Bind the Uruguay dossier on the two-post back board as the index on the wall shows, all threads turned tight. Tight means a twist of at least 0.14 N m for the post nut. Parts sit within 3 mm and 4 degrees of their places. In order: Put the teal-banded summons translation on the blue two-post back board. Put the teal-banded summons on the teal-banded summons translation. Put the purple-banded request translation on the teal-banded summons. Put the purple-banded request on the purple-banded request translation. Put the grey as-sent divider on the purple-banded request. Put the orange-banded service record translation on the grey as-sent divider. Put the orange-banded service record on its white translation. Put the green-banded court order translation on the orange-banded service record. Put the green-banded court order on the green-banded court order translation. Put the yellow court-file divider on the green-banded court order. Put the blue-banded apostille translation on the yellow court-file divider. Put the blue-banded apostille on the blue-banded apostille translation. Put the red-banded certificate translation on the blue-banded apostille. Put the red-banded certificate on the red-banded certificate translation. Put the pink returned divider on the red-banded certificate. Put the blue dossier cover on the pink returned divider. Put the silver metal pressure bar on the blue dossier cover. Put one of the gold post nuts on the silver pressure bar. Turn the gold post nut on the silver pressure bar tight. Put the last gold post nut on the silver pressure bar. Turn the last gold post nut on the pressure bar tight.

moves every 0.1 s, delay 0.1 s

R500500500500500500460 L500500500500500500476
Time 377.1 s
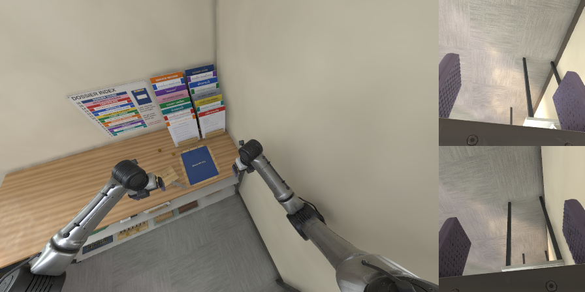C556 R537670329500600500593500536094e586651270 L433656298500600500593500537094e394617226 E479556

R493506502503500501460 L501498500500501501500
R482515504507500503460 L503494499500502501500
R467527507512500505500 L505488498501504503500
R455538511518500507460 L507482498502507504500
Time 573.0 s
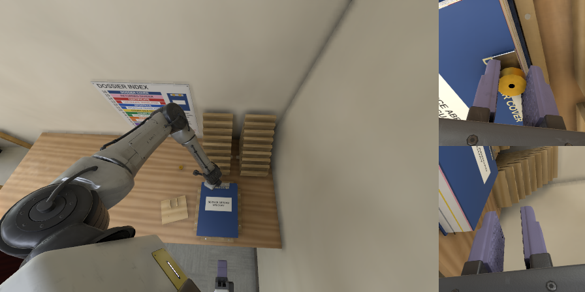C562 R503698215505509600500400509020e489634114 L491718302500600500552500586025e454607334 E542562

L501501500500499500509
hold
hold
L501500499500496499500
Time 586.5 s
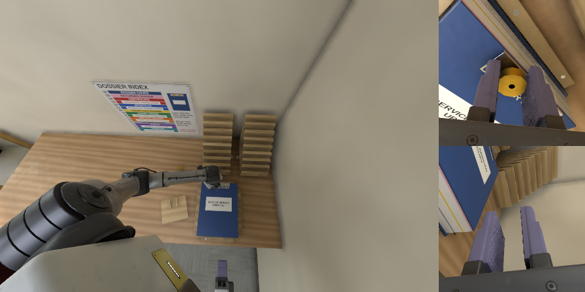C562 R503698215505509600500400509020e489634114 L491719302500600500579500562025e414651287 E542562

L501500500500510500500
L501500500500519500500
L501500500500515500500
hold
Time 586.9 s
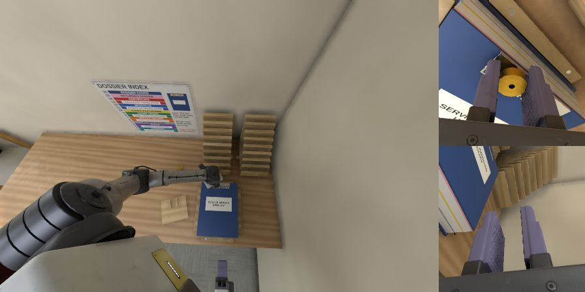C562 R503698215505509600500400509020e489634114 L491719302500600500587500550025e414650290 E542562

hold
L501500500500510500500
L501500500500519500500
L501500500500515500500
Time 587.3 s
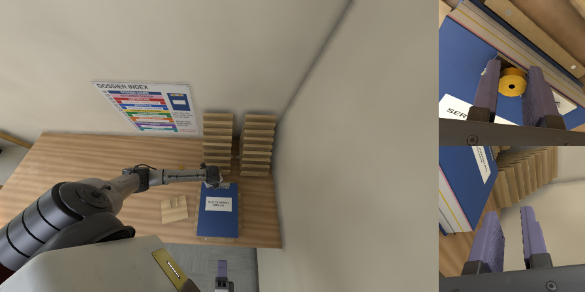C562 R503698215505509600500400509020e489634114 L491719302500600500590500544025e414649291 E542562

hold
hold
L501500500500511500500e501495508
L501500500500520500500
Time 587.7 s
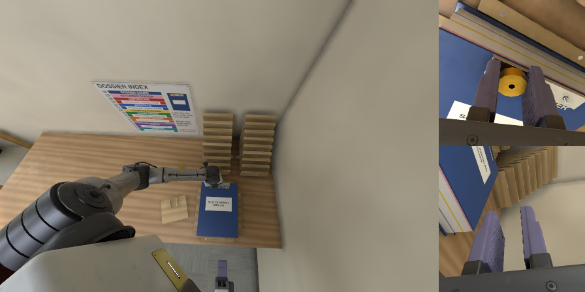C562 R503698215505509600500400509020e489634114 L491719302500600500596500527025e414649293 E542562

L500500500500515500500
hold
hold
hold
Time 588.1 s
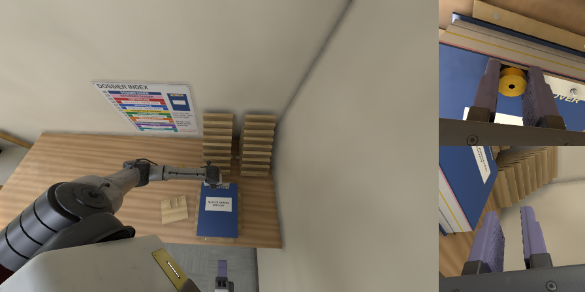C562 R503698215505509600500400509020e489634114 L491719302500600500600500508025e414647296 E542562

hold
hold
L500500499
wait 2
L500500499500510500500
L500500499500519500500
L500500499500515500500
hold
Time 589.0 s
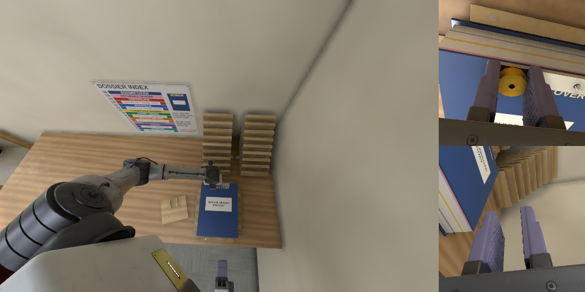C562 R503698215505509600500400509020e489634114 L491719302500600500600500494025e414646298 E542562

hold
L500500499500511500500
L500500499500520500500
L500500499500515500500
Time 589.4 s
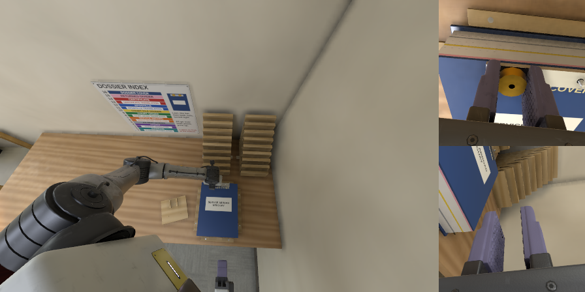C562 R503698215505509600500400509020e489634114 L491719302500600500599500483025e414645299 E542562

hold
hold
L500500499500510500500
L500500499500519500500
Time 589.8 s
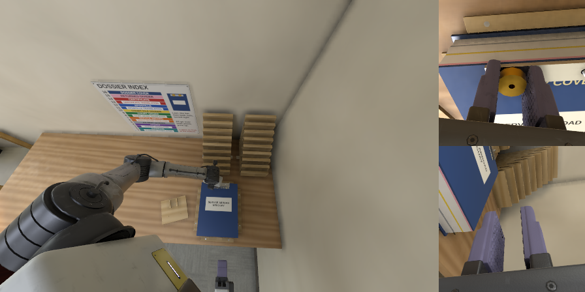C562 R503698215505509600500400509020e489634114 L491719302500600500595500470025e415644301 E542562

L500500499500515500500
hold
hold
L500500499500511500500
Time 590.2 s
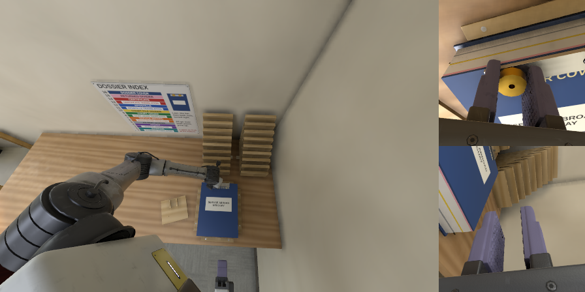C562 R503698215505509600500400509020e489634114 L491719302500600500588500453025e415643303 E542562

L500500499500519500500e503494511
L500500499500514500500
L500500499500505500500
hold
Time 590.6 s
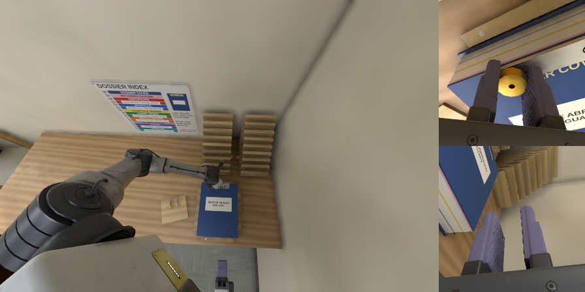C562 R503698215505509600500400509020e489634114 L491719302500600500578500438025e416641306 E542562

hold
L500500499500511500500
L500500499500520500500
L500500499500515500500
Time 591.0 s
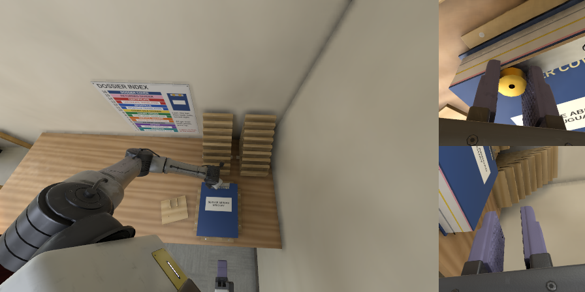C562 R503698215505509600500400509020e489634114 L492719302500600500574500432025e416641307 E542562

hold
hold
L500500499500510500500
L500500499500519500500
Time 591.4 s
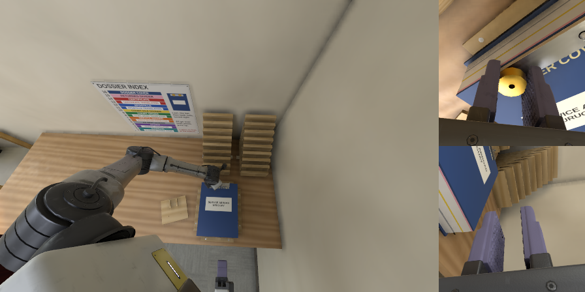C562 R503698215505509600500400509020e489634114 L492719302500600500564500423025e417640308 E542562

L500500499500515500500
hold
hold
L500500499500510500500
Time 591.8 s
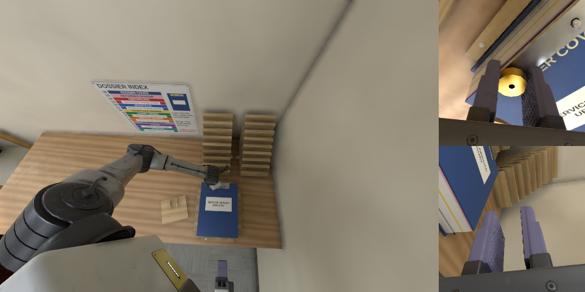C562 R503698215505509600500400509020e489634114 L492719302500600500548500412025e418638310 E542562

L500500499500519500500
L500500499500515500500
hold
hold
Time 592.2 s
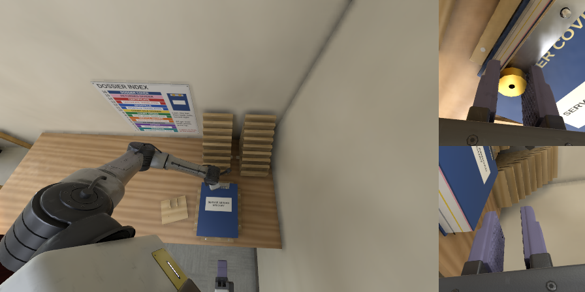C562 R503698215505509600500400509020e489634114 L492719302500600500531500405025e418637311 E542562

L500500500500511500500
L500500500500520500500
L500500500500514500500
L500500500500505500500
